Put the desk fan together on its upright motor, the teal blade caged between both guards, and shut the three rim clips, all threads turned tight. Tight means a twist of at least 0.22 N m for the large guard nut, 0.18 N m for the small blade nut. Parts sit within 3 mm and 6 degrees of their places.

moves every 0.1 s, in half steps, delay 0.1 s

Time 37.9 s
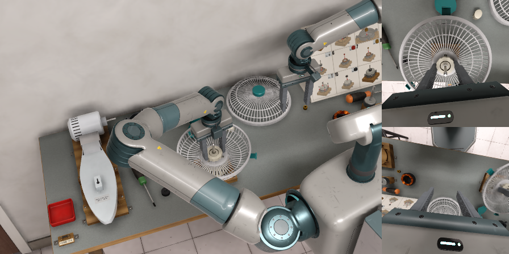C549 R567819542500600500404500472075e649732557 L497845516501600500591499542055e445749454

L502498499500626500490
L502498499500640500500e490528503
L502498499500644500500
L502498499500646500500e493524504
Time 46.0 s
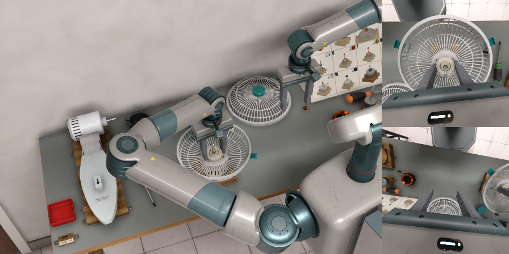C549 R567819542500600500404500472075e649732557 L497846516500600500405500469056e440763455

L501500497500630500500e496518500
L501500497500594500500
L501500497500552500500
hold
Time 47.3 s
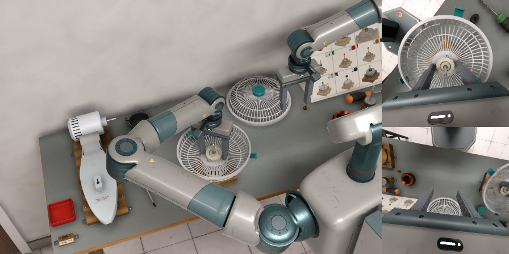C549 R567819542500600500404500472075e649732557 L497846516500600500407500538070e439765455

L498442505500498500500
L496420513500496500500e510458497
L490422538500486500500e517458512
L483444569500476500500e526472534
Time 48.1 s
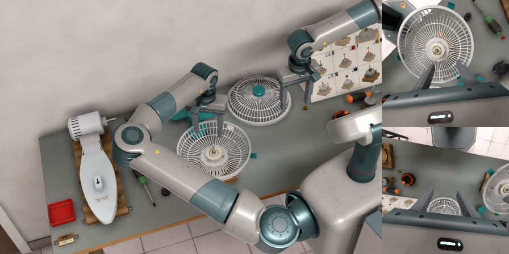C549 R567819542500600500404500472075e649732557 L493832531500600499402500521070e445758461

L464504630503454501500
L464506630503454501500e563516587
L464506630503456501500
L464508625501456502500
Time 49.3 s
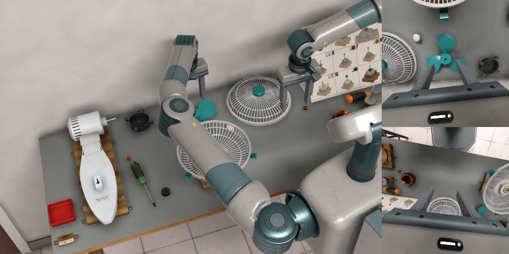C549 R567819542500600500404500472075e649732557 L479848580500600499407500463070e472774495

L501554497501500502500
L501528497
hold
hold
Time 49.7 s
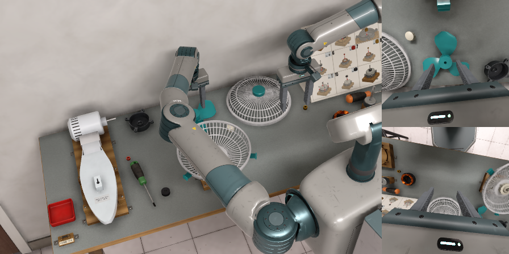C549 R567819542500600500404500472075e649732557 L479859580500600499407499463070e472780496

hold
L500508496
L500520496502500499500
L499530494
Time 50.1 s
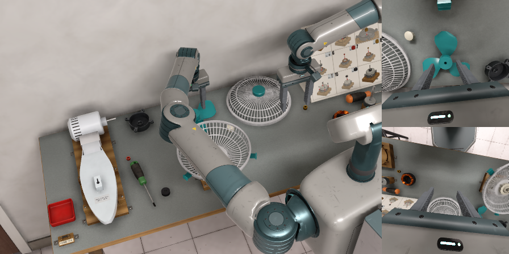C549 R567819542500600500404500472075e649732557 L479860580499600500407499463070e472780496

L499532494
L500526496
L501518497
hold
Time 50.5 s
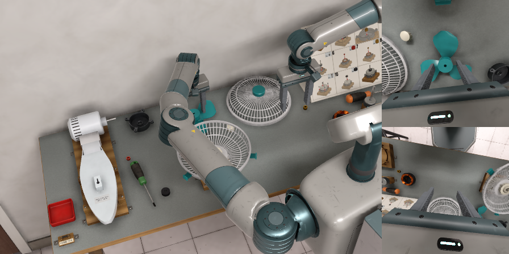C549 R567819542500600500404500472075e649732557 L479865580500600500407500463070e471783495

hold
hold
L500498496500500500460
L500498496500500500460
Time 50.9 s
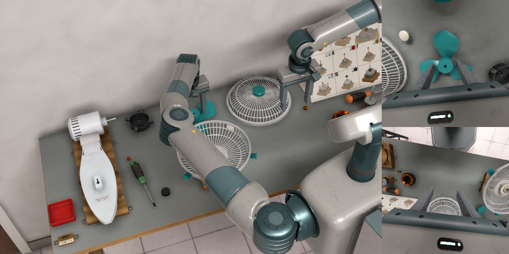C549 R567819542500600500404500472075e649732557 L479866580500600500407500463067e472784495

L501498497500500500460
L499498498500500500490
L499498498500500500490
L501498497500500500490
hold
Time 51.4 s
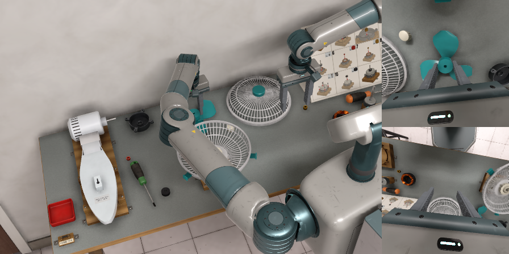C549 R567819542500600500404500472075e649732557 L479866580500600500407500463047e472784496

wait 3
L501478497
L500454496
L499416498
L501388497e508438498
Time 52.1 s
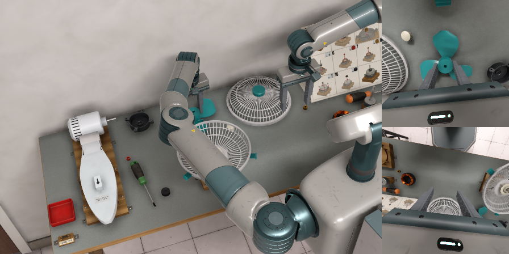C549 R567819542500600500404500472075e649732557 L479862580500600500407500463047e471783495

L501370497
L500362496
L503366492
L505374484
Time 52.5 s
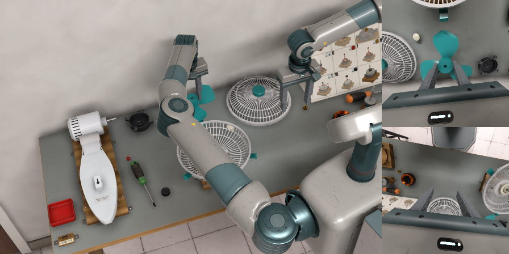C549 R567819542500600500404500472075e649732557 L479842580500600500407500463047e472771494

L508390467
L513410446
L520434423
L527454402
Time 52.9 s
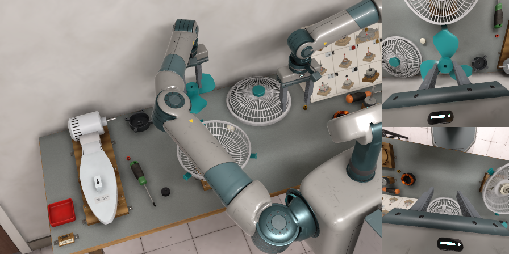C549 R567819542500600500404500472075e649732557 L480824575500600501407500463047e470760490

L532470386e431464420
L536482375e433466415
L537488368
L538490365
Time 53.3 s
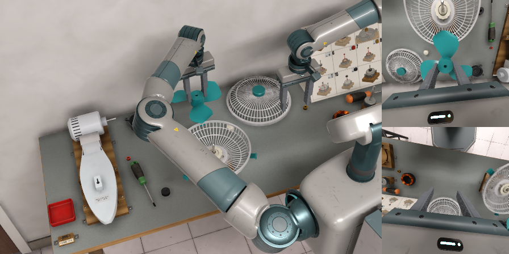C549 R567819542500600500404500472075e649732557 L485819557499600501407500463047e459753477

L540490364
L540492364e454484420
L540492366e460482424
L539492371e467482429
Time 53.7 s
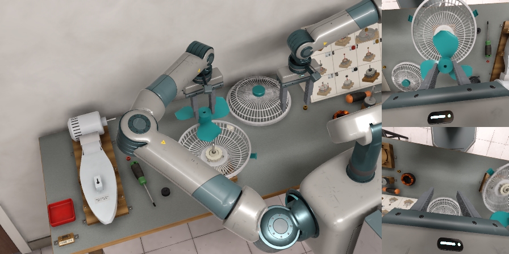C549 R567819542500600500404500472075e649732557 L491818535499600501407500463047e449749462

L532492390
L526494413
L516496447
hold
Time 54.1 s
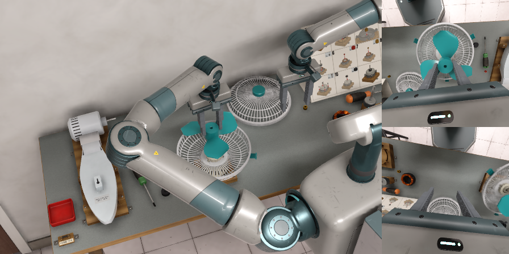C549 R567819542500600500404500472075e649732557 L496817517500600501407500463047e444746451

hold
hold
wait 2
L501502497
L501508497
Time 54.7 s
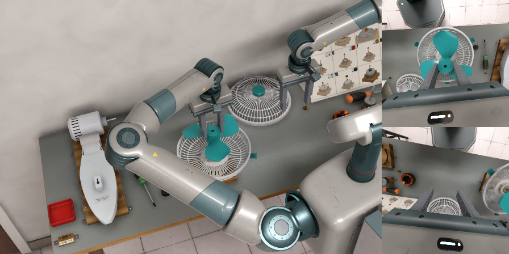C549 R567819542500600500404500472075e649732557 L497817516500600500407500463047e444746450

L499518498
L500524500
L500528500
L500532500
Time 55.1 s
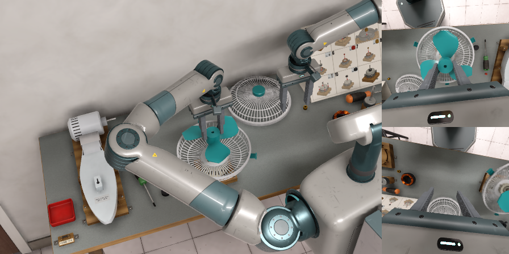C549 R567819542500600500404500472075e649732557 L497819516500600500407500463047e443748450

L501538497
L501546497
L501550497e496524509
L502550499e496522509
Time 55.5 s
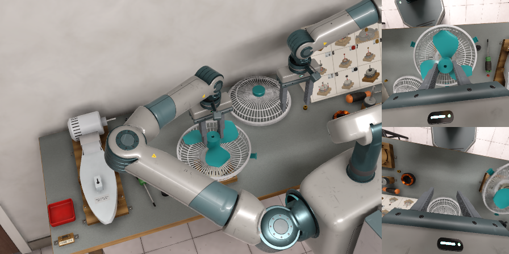C549 R567819542500600500404500472075e649732557 L497826516500600500407500463047e442751451

L502544499
L501534497
L502522499
L501514497
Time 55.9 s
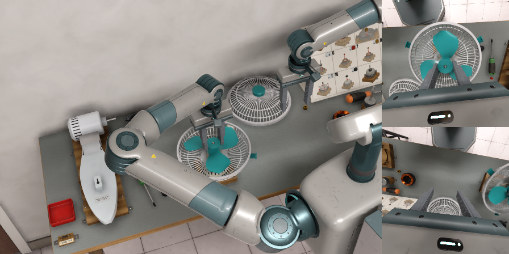C549 R567819542500600500404500472075e649732557 L497834516500600500407500463047e441755452

hold
hold
hold
L501504497500500500518
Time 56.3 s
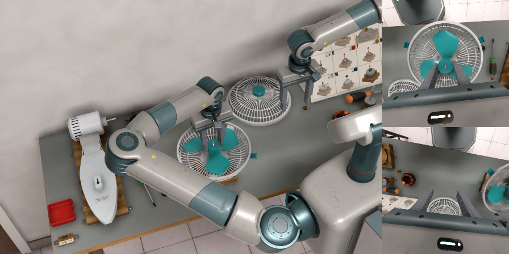C549 R567819542500600500404500472075e649732557 L497835516500600500407500463047e441756453

hold
hold
L502498499
L502494499
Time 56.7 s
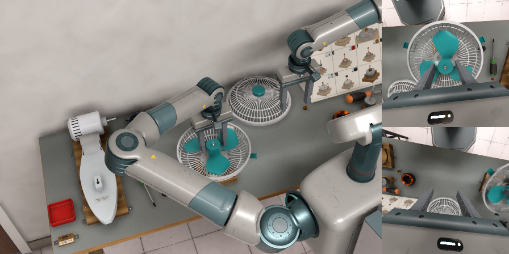C549 R567819542500600500404500472075e649732557 L497836516500600500407500463065e441756453

L502474499
L502450499500498500500
L504426507500486500500
L508418516500470500500e521452505
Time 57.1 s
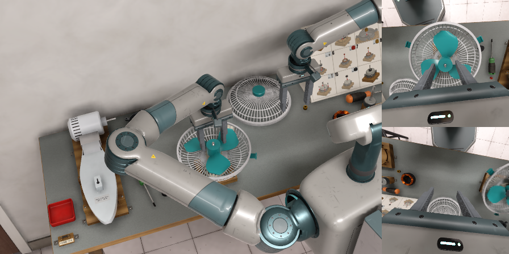C549 R567819542500600500404500472075e649732557 L497831516500600500407500463065e441755452

L514438538500438500500e533452526
L522468558500410500490e541460547
L527496572500388500500e549472563
L529508580501378502500e553478570
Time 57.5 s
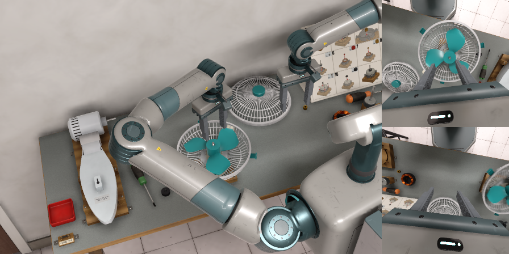C549 R567819542500600500404500472075e649732557 L499822523500600500427500432055e446747455

L529512580501374502500e554482569
L529512580503374501500e556484568
L529512580503374501500e560484566
L529512580503374501500e563488567
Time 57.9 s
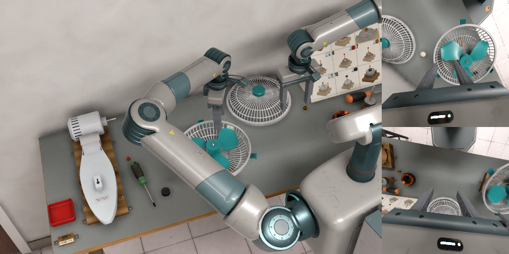C549 R567819542500600500404500472075e649732557 L504824536499600499489499401055e455743466

L529512580503372501500e566490565
L529512580503372501500e568492564
L528512578503374501500e570494564
L527516576503378501500e569500562
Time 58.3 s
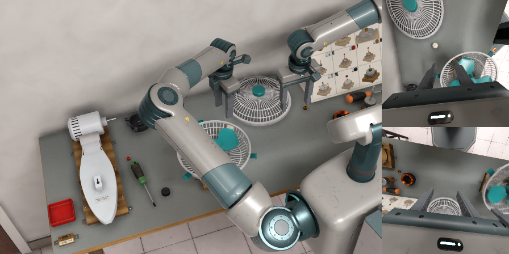C549 R567819542500600500404500472075e649732557 L508827550499600499559500419055e466741477

L525526568502390499500e564508557
L521540561502404499500e555520553
L516556546503424501500
L512572534503444501500
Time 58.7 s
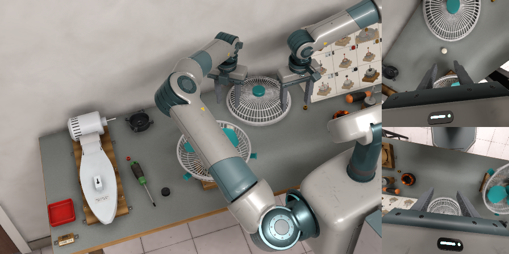C549 R567819542500600500404500472075e649732557 L512832561500600499595499468055e476741486

L507588519503464501500
L504600512
L501612502500492500500
L502612499
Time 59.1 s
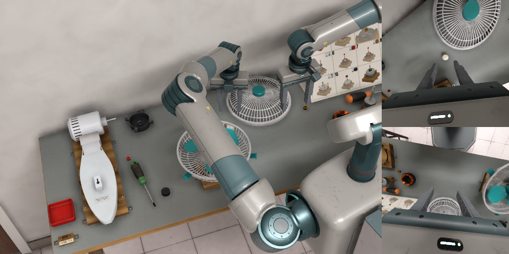C549 R567819542500600500404500472075e649732557 L513847565500600499599500489055e480748492

L501598497
L501576497
L498546496
hold
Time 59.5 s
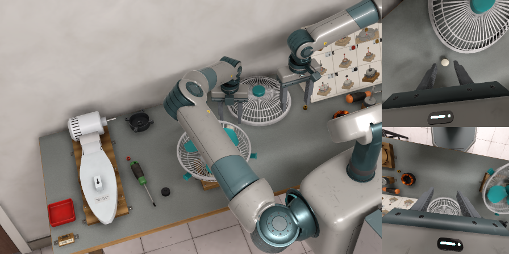C549 R567819542500600500404500472075e649732557 L514863565500600499599500489055e480758496

hold
hold
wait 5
L499508498502500499500
L498520496
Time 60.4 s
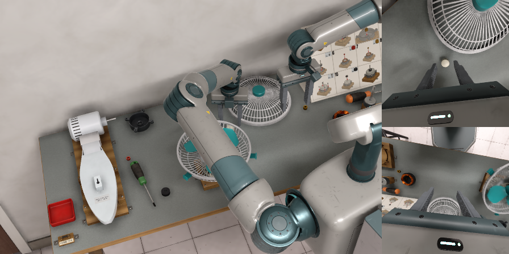C549 R567819542500600500404500472075e649732557 L514864565500600499599500489055e480759497

L498530496503500501500
L498532496503500501500e504518507
L501528497e506516508
L501518497
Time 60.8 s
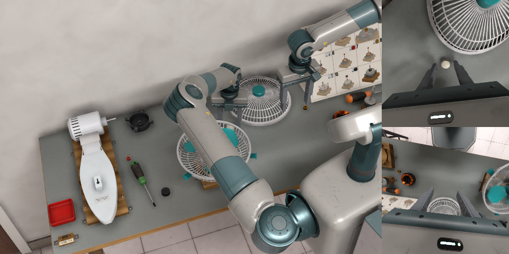C549 R567819542500600500404500472075e649732557 L513869565500600500599500489055e480761497

L501510497
hold
hold
L499498498
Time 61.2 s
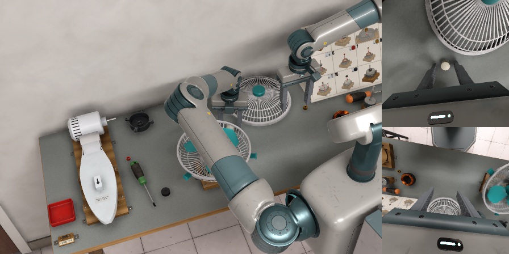C549 R567819542500600500404500472075e649732557 L513871565500600500599500489055e480762498

L499498498500500500460
L499498498500500500460
L501498497500500500460
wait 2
L499498498502500499460
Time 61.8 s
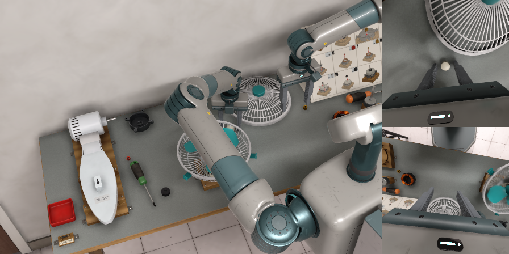C549 R567819542500600500404500472075e649732557 L513871565500600500599500489037e480762498

L499498498500500500471
hold
L499498498500500500500
hold
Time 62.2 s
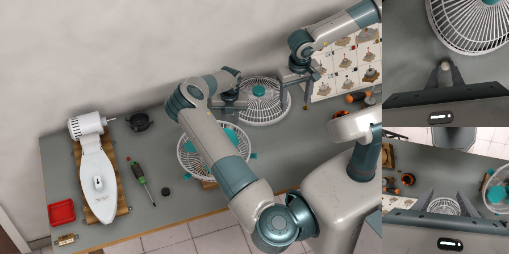C549 R567819542500600500404500472075e649732557 L513871565500600500599500489029e480762498

hold
L500476496
L500450496
L501412497
L499386498
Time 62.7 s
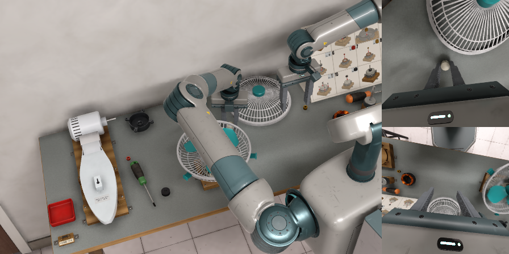C549 R567819542500600500404500472075e649732557 L513867565500600501599500489029e480761497

L499366498
L498362496
L498366492500496500500e506430472
R498500501 L497374486500488500500
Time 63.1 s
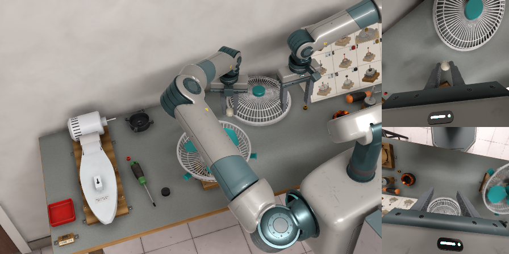C549 R567819542500600500404500472075e649732557 L513846565500600501599500489029e479750493

R491504518 L492392475500476500500
R482512540 L488414462500462500500
R467522572e473528518 L482440446499444498500
R456532600e462538523 L479462435499430498500
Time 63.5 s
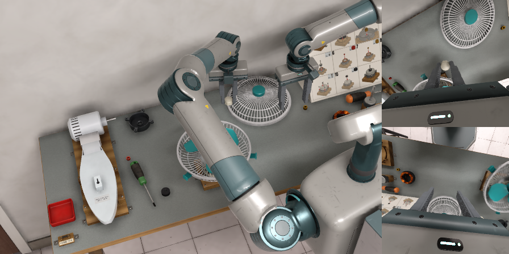C549 R566820546500600500404500472075e648733558 L512829561500600501600500504029e479738486

R449536617e454544525 L475476423499420498500
R448538624e448550526 L472486418498414501500e468462445
R448538624e443552524 L472490413498410501500e455478442
R447538627504500500500e437554522 L472492413498408501500e451488442
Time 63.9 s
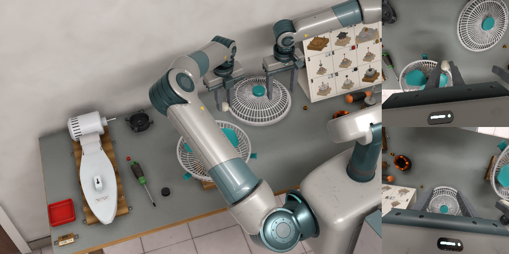C549 R557826565500600499404500472075e642740562 L508825549500600501588500548029e475728477

R446540625e430556521 L472492413500408500500e450492440
R446540625e426558517 L472490413500408500500e449494438
R451544616e425560515 L472490413500408500500e446502437
R456552605e426562512 L472490413500408500500e453498436
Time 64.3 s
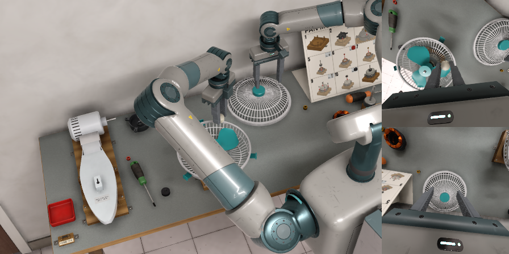C549 R549833586500600499404500472075e631749565 L503824535499600501552500586029e467726466

R467570577e439564512 L473492415499408498500e452504435
R479584548e456564511 L474492417499410498500e459500436
R491582522e474556511 L480492428497422499500e463506447
R497568508e484544508 L485494443498440501500e467512461
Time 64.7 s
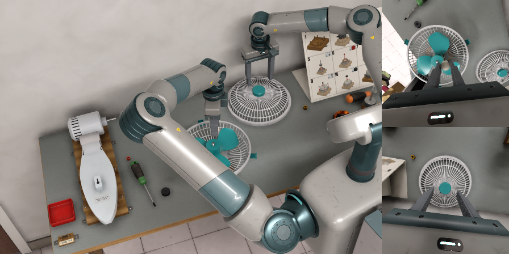C549 R543845599501600500404501472075e621758567 L498823522500600501502499600029e459725454

R499542503 L491496464498464501500e477514480
Le487512493
L499498494
hold
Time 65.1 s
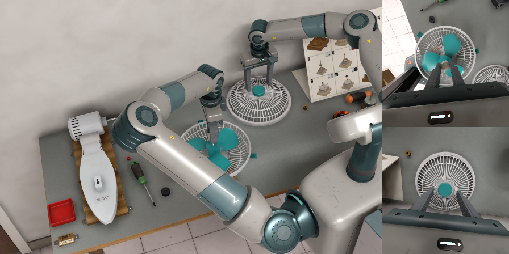C549 R543852600500600501404500472075e620763568 L497822516499600500481500598029e454726448

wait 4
L504498498
hold
hold
R503508496 L502502499
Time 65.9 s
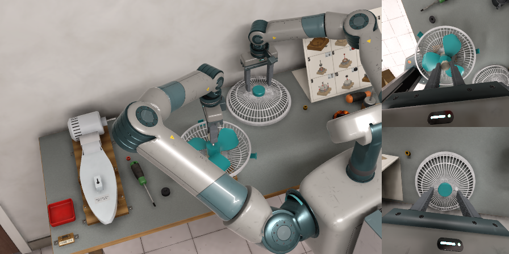C549 R543852600500600501404500472075e620764568 L497822516499600500481500598029e454726448

R504520496498500501500 L502508499
R505530497 L504516498
R504532498 L504522498
R504524498 L504524498
